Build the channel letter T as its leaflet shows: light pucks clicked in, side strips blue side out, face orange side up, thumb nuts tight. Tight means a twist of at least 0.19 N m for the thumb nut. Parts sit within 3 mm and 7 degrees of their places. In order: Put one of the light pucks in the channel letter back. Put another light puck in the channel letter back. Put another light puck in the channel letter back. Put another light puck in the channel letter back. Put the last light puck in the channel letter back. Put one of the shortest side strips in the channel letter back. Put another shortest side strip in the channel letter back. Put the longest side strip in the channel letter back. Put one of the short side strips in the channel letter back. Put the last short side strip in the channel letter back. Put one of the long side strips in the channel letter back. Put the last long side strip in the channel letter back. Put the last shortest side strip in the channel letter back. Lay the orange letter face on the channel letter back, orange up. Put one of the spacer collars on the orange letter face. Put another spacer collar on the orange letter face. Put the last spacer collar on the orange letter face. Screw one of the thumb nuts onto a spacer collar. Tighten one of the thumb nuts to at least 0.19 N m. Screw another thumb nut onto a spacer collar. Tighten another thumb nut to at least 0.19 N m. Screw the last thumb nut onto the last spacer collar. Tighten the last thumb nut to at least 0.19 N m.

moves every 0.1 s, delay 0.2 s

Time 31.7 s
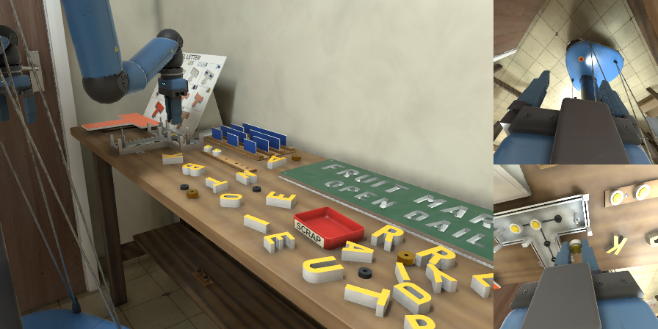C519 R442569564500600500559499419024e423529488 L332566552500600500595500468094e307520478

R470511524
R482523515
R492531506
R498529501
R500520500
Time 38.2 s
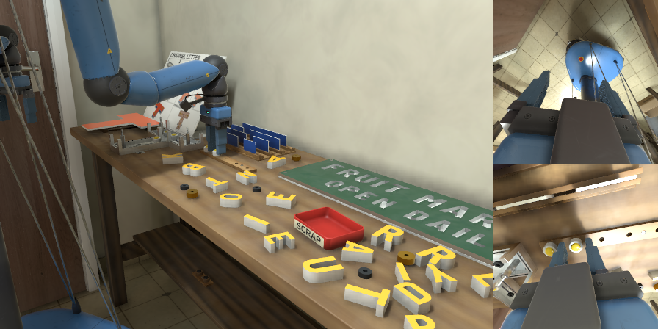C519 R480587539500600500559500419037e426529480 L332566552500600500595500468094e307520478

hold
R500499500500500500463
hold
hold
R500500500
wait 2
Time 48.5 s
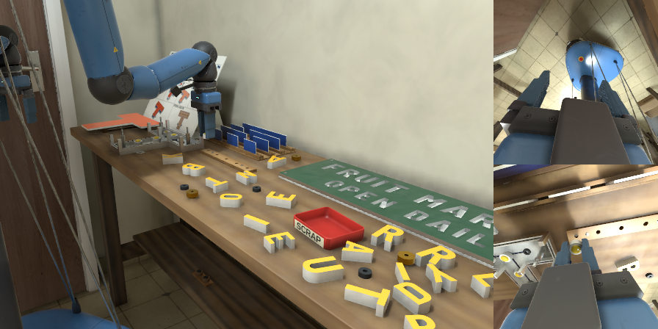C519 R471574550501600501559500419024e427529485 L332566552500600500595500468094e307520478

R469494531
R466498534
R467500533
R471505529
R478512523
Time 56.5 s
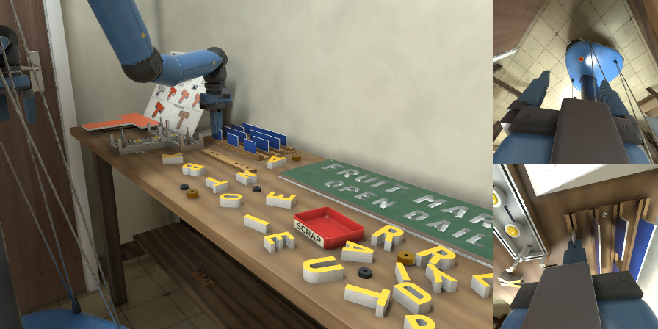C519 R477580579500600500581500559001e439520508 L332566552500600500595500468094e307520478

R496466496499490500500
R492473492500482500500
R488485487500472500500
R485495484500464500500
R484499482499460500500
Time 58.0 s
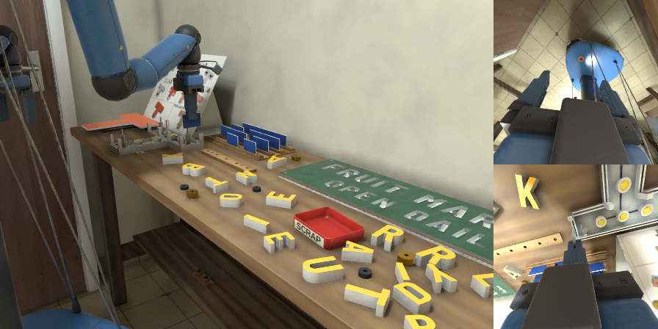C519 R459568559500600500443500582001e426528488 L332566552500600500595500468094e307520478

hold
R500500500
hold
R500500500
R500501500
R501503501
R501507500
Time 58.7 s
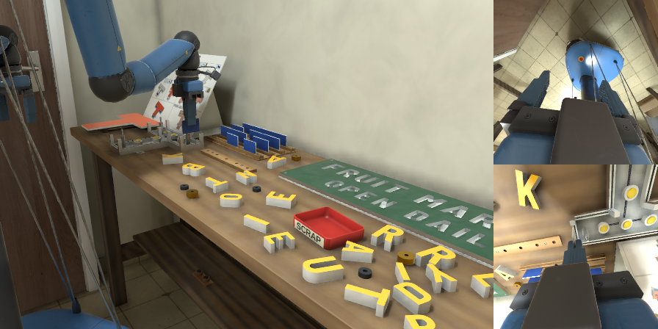C519 R459571559500600500441500581001e426528488 L332566552500600500595500468094e307520478

R500511500
R500516500
R500520500
R500517500
R500512500
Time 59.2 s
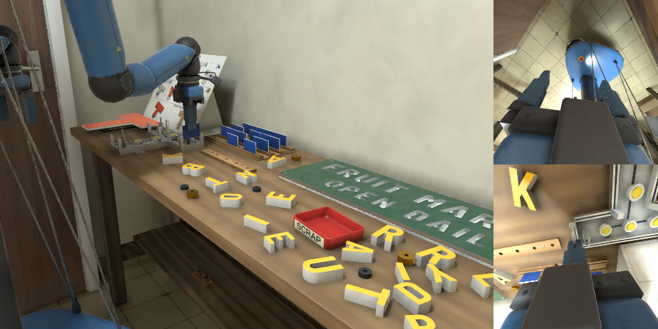C519 R459577559500600500441500581001e426529487 L332566552500600500595500468094e307520478

R500509500
R500507500
hold
R500501500
hold
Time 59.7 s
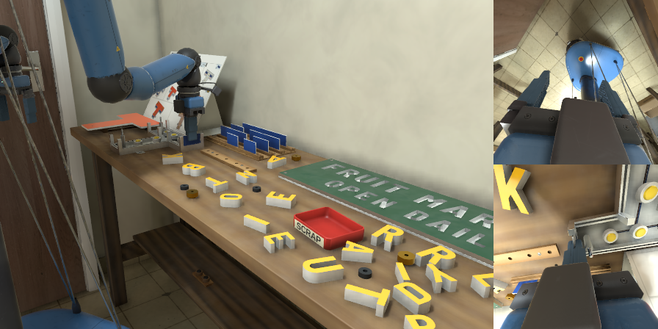C519 R459583559500600500441500581002e425529487 L332566552500600500595500468094e307520478

hold
R500501500500499500510
R500501500500499500508
hold
hold
hold
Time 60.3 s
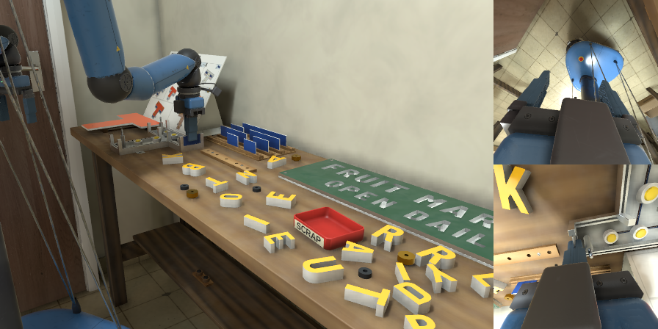C519 R459583559500600500440500580003e425529487 L332566552500600500595500468094e307520478

hold
R500499500
hold
hold
hold
R500493500
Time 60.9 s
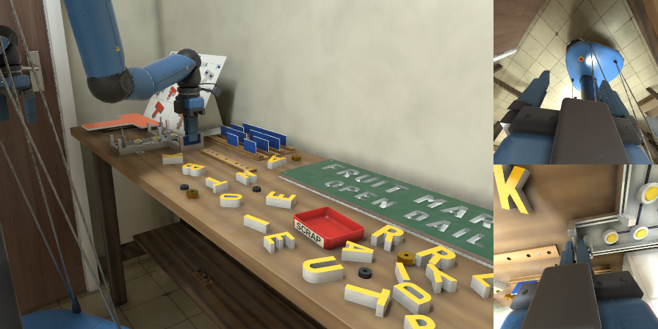C519 R459583559500600500440500580009e425529487 L332566552500600500595500468094e307520478

R500485500500501500500
R501475500500502500500
R503469500500504500505
R509474500500513500500
R516484500500523500504
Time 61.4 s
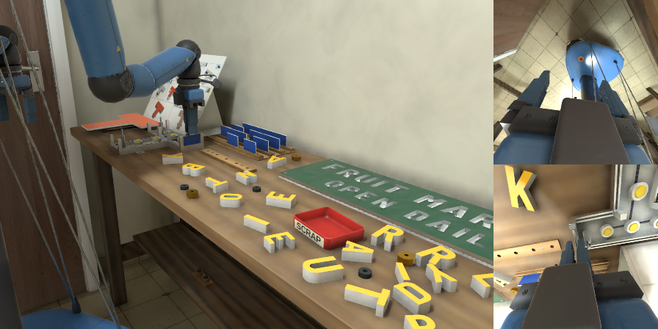C519 R460571559500600501445500584009e426528488 L332566552500600500595500468094e307520478

R522493500499531500500
R525499501499535500500
R525501501500536500500
R525501500500537500505
R525501500500537500500
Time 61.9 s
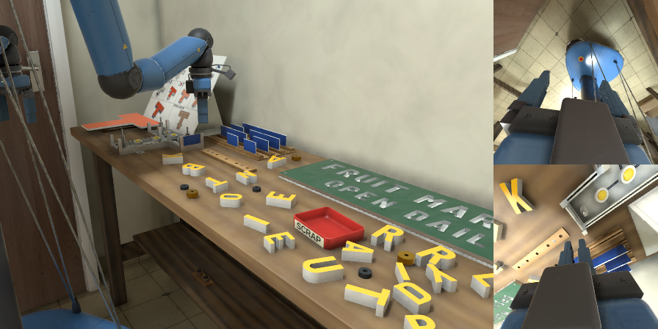C519 R473569559500600500504500600013e431527493 L332566552500600500595500468094e307520477

R525501500500537499507
R525501500500537499500
R525502500500536500504
R522506500500531500500
R518509501500525500500
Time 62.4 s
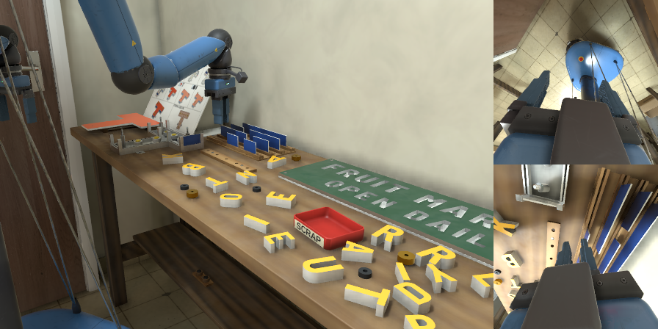C519 R486570560500600500567500574021e437525497 L332566552500600500595500468094e307520477

R510512500500516500500
R504512500500507499500
R501508499
hold
hold
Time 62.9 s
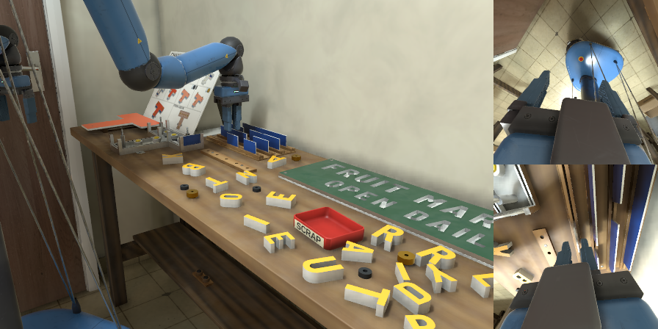C519 R490576560500600500581500559021e440524498 L332566552500600500595500468094e307520478

R500504501
R500508502
R500512502
R500514502
R500512501
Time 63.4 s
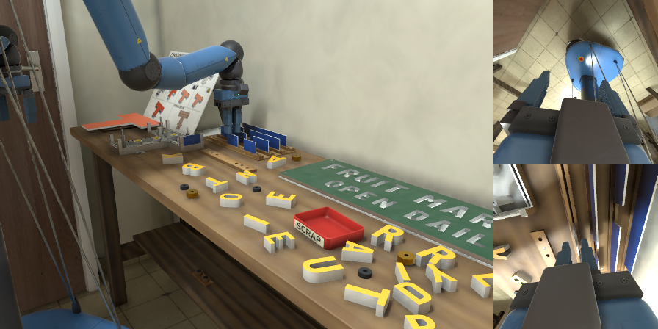C519 R490580560500600500581500559021e440524498 L332566552500600500595500468094e307520478

R500508500
R500504499
hold
hold
R500500500500500500479
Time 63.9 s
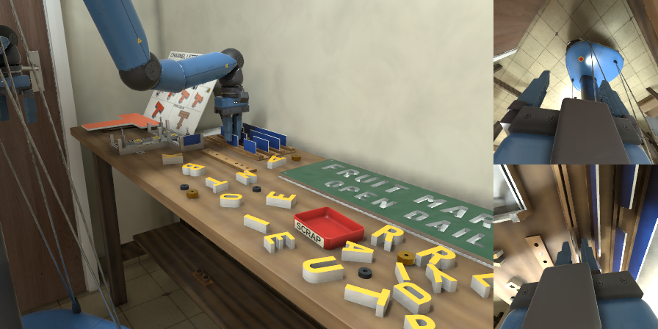C519 R491583560500600500580500559021e440524498 L332566552500600500595500468094e307520478

hold
hold
hold
hold
hold
hold
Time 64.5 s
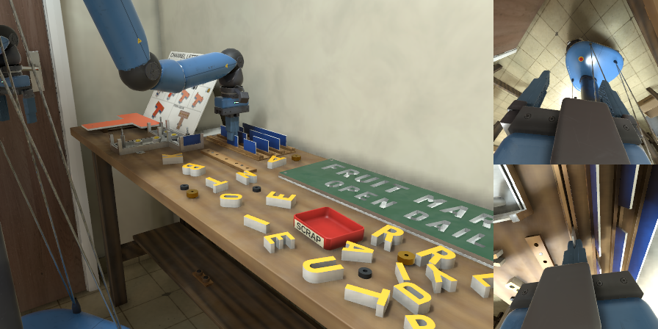C519 R491583560500600500580500559001e440524498 L332566552500600500595500468094e307520478

hold
R500494500
R500487500
R499475500500501500500
R497466502500502500500
R489466508500507500500
R478473516500515501500
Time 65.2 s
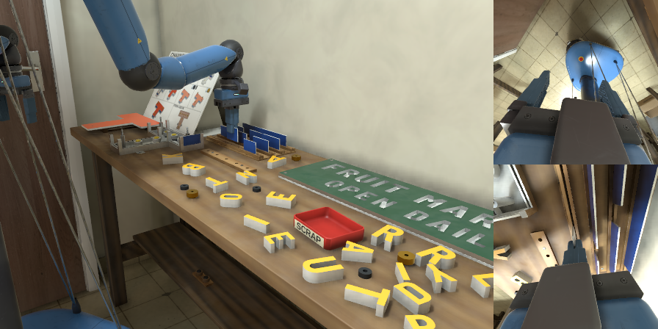C519 R490573561501600500581499558001e440524499 L332566552500600500595500468094e307520478

R465484525500524501500
R455494532500530500500
R450499535500533500500
R450499536500534500500
R450499536500534501500
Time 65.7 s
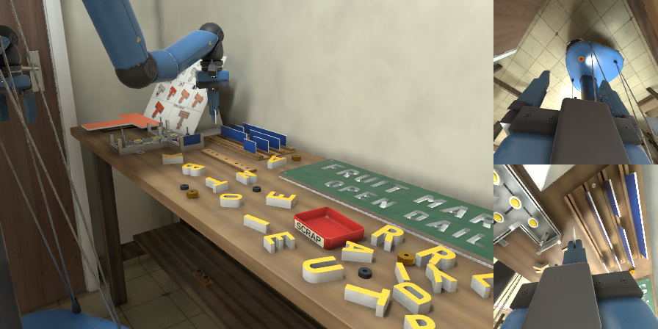C519 R467565577501600500600499509001e435523505 L332566552500600500595500468094e307520478

R450500535501534501500
R450500536501535500500
R450499536501534500500
R450499536501534500500
R452500534500533501500
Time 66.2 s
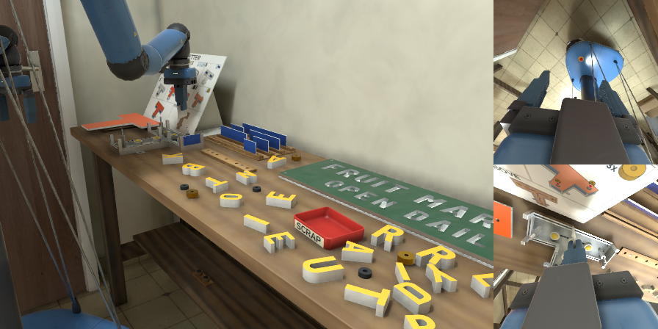C519 R442565594501600500588499453001e427518517 L332566552500600500595500468094e307520478

R461505528500528501500
R471510521501521500500
R484513511501511500500
R495512503501504501500
R500506500
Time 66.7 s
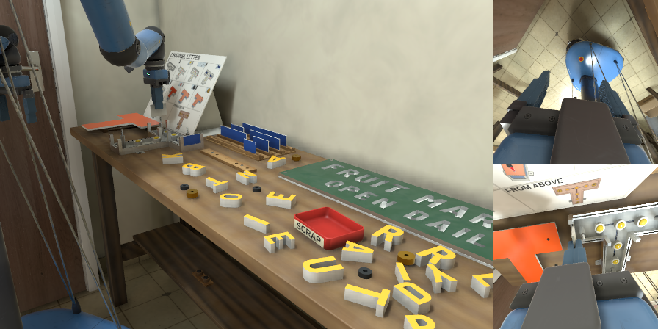C519 R423569607501600499560499420001e421511528 L332566552500600500595500468094e307520478

R501502500500500500500
hold
R500499500
hold
R500501499
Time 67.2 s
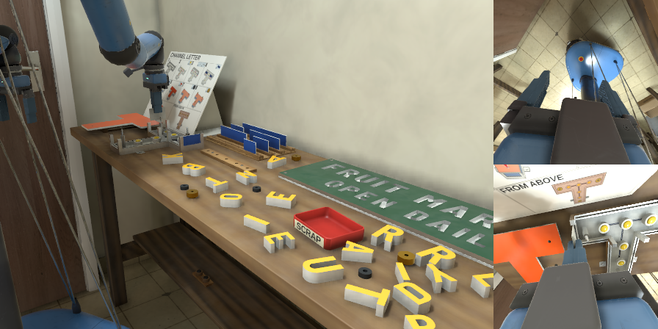C519 R423570608500600500559500419001e421511528 L332566552500600500595500468094e307520477

R500503499
R500507500
R500511500
R500516500
R500520500
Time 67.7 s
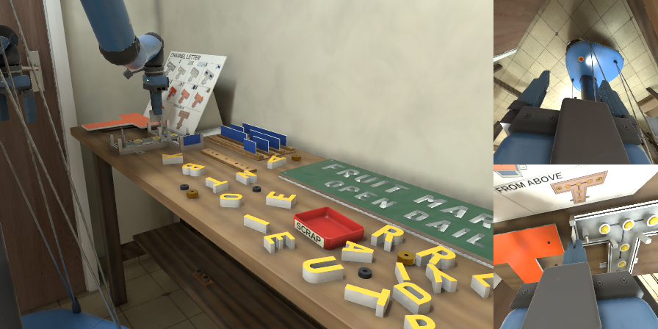C519 R423574607500600500559500419001e421511528 L332566552500600500595500468094e307520478

R500517500
R500512500
R500509500
R500507500
hold
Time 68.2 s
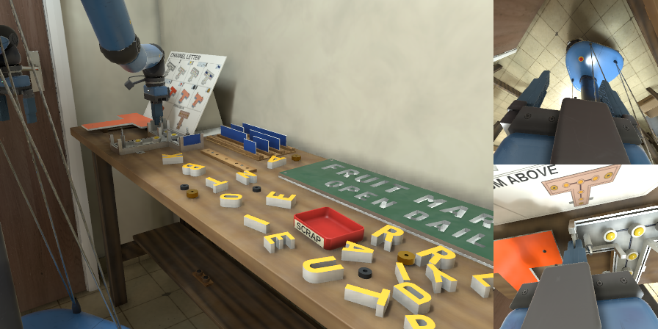C519 R423582607500600500559500419001e421511529 L332566552500600500595500468094e307520478

hold
R500501499500500500510
R500501499500500500508
hold
hold
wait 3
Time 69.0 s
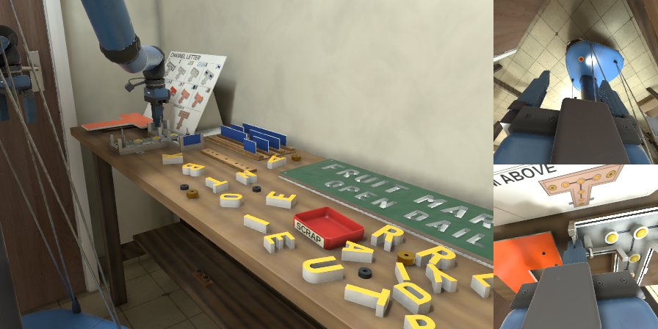C519 R423583607500600500559500419003e421511529 L332566552500600500595500468094e307520478

hold
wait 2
R500492501
R500483500
R503473498500499500500
R509468494500496500503
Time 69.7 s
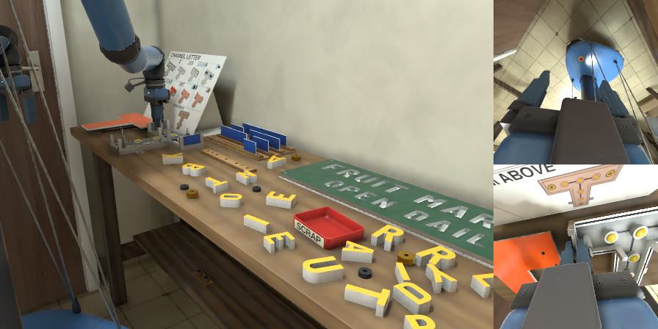C519 R423581608500600500559500419009e421511528 L332566552500600500595500468094e307520478

R524474487500488500500
R539485479500481500506
R550494474500477500500
R555499471499475500509
R556500470499474500500
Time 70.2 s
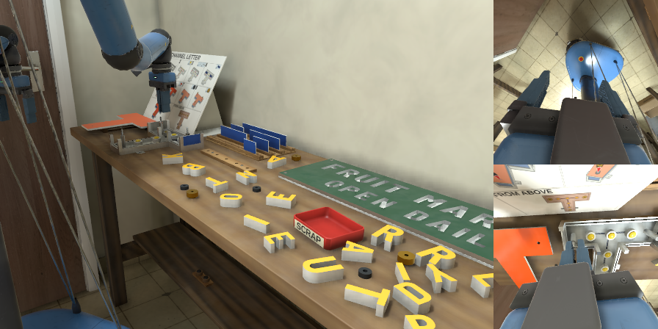C519 R436568601500600501575501434014e426516520 L332566552500600500595500468094e307520478

R556500470500473500503
R556500471500473499500
R556500472499473499500
R558500476499473499500
R560501479500474500500
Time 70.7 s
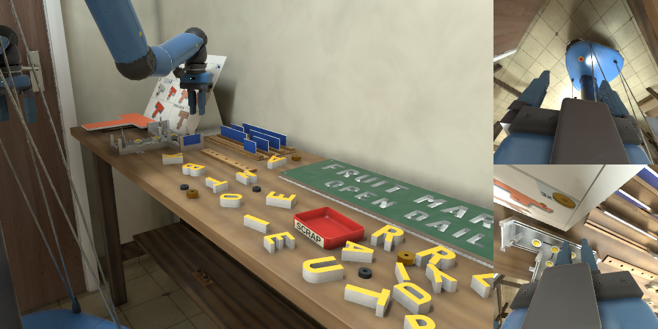C519 R467568585500600500598500478021e437519511 L332566552500600500595500468094e307520477

R560502481500474500500
R560502482500473499500
R561501483500473499500
R560502483500474499500
R553505484500476499500
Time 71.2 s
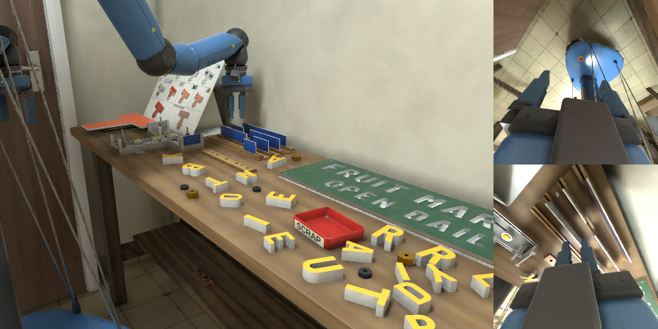C519 R500569574500600500596500528021e452514512 L332566552500600500595500468094e307520477

R543509487500480499500
R527512493500488499500
R512513497500495499500
R503508500500498500500
hold
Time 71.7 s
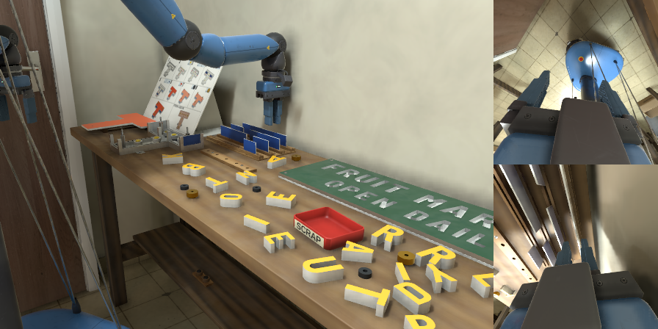C519 R523575567500600500581500559021e464506514 L332566552500600500595500468094e307520477

hold
hold
R495501506
R490502513
R485503520
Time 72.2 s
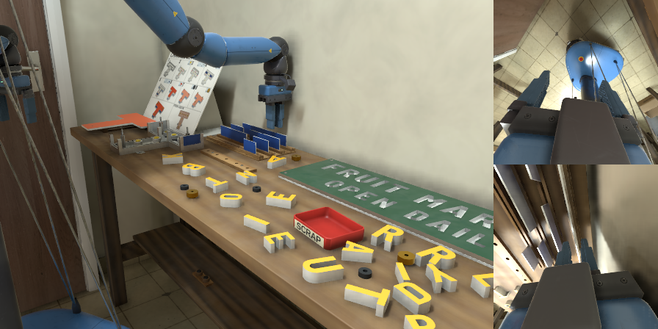C519 R522576568500600500581500559021e464506514 L332566552500600500595500468094e307520478

R482505524
R484509520
R490513512
R496513505
R499511501
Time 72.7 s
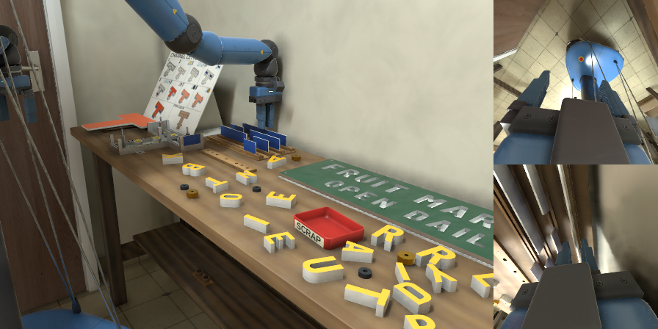C519 R515579577500600500581500559021e463503520 L332566552500600500595500468094e307520478

hold
R500501500
hold
R500500500500500500479
R500499500
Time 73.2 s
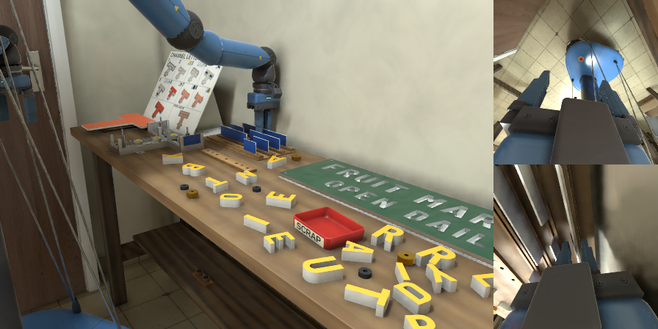C519 R515583578500600500581500559021e463502521 L332566552500600500595500468094e307520478

R500499500
hold
hold
hold
hold
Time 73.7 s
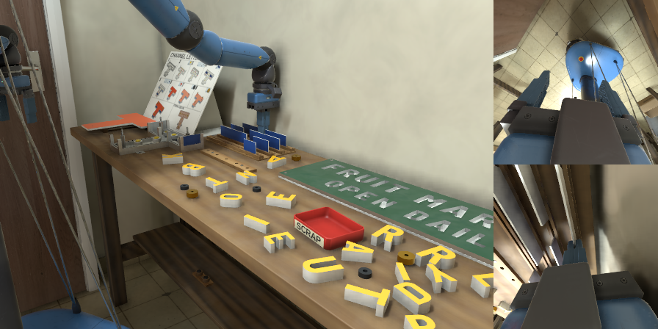C519 R515583578500600500581500559002e463502521 L332566552500600500595500468094e307520478

hold
R500495500
R500487500
R500474500500501500500
R498464500500503500500
R492466501500510500500
R485473502500519500500
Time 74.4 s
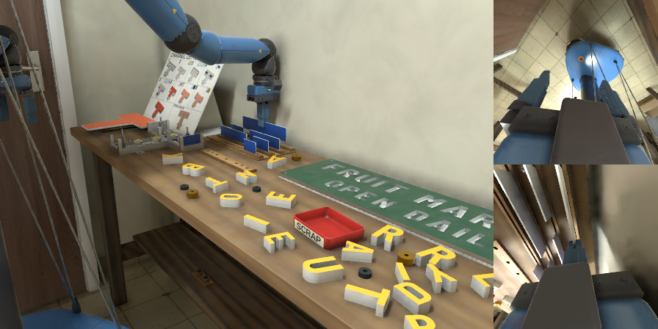C519 R514573578500600500582500557002e461505519 L332566552500600500595500468094e307520478

R478486503499529500500
R473495504500536500500
R470499505500540500500
R470500505500541501500
R471500505500540501500
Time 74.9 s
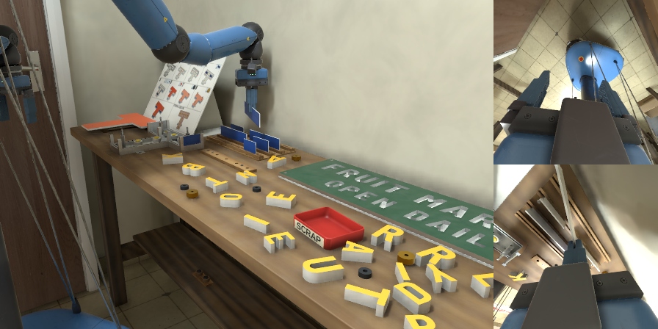C519 R502565580501600500600499505002e453511517 L332566552500600500595500468094e307520478

R470500504500541500500
R470500504500541500500
R471499505500541500500
R471499505500540500500
R471500505500540500500
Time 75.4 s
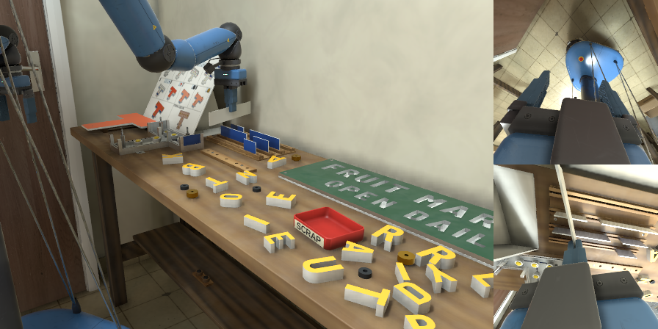C519 R486565583501600500575499433002e444515515 L332566552500600500595500468094e307520478

R470500504500541501500
R470499504501541501500
R471499505501541500500
R471499505500541500500
R470500504500541500500
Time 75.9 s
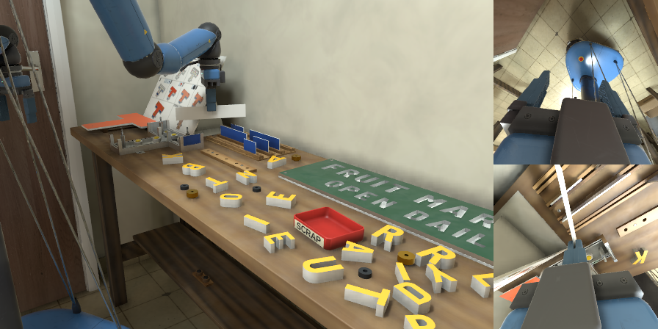C519 R468565586500600500499500400002e437518513 L332566552500600500595500468094e307520478

R470500505500540500500
R471499505500540501500
R472500504500540501500
R476505503500534500500
R482511503500525500500
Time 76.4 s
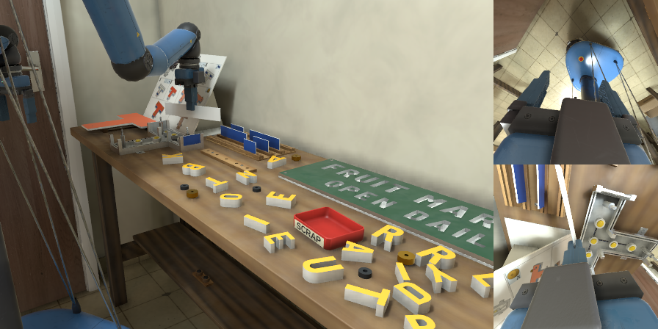C519 R453565588500600500436500423002e431520512 L332566552500600500595500468094e307520478

R490513502500514500500
R496511500500505500500
R500506500
R501502500
hold
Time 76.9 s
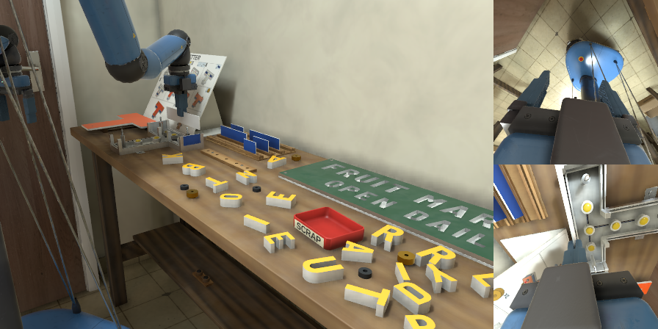C519 R448570588500600500419500441002e429521512 L332566552500600500595500468094e307520478

hold
R500500500
R500502500
R500506500
R500511500
R499517500
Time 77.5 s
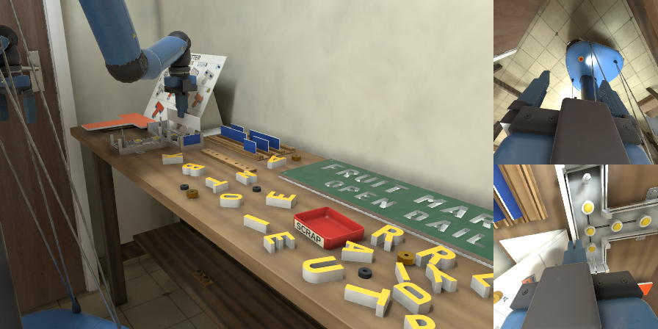C519 R448573588500600500420500441002e429521512 L332566552500600500595500468094e307520478

R499519500
R500516500
R500512500
R500509500
R500507500
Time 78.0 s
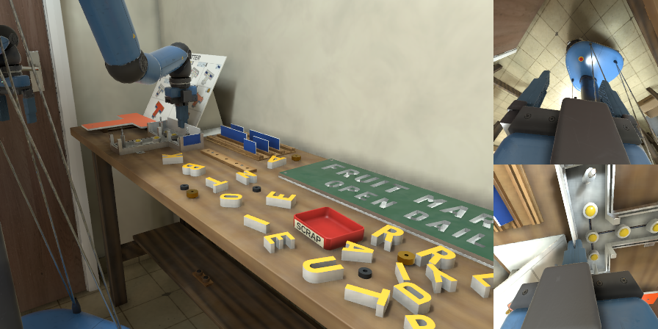C519 R448581588500600500419500441002e429521511 L332566552500600500595500468094e307520478

R500504500
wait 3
R500500500500500500510
R500500500500500500508
hold
hold
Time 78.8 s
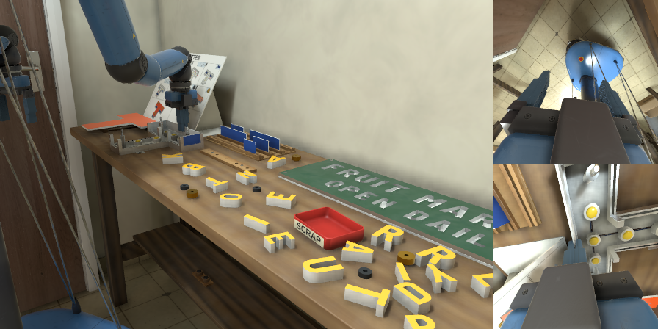C519 R448583589500600500419500441004e429521511 L332566552500600500595500468094e307520478

R500500500
hold
hold
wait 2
R500492500
R500483500
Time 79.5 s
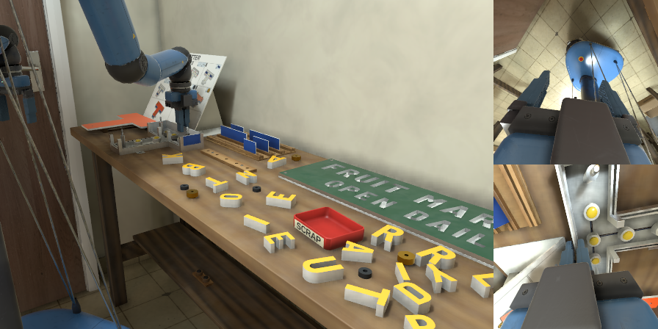C519 R448583589500600500420500441009e429521511 L332566552500600500595500468094e307520478

R501473499500497500500
R502468498500492500505
R505475497500481500500
R508486495500470500503
R510494494500463500500
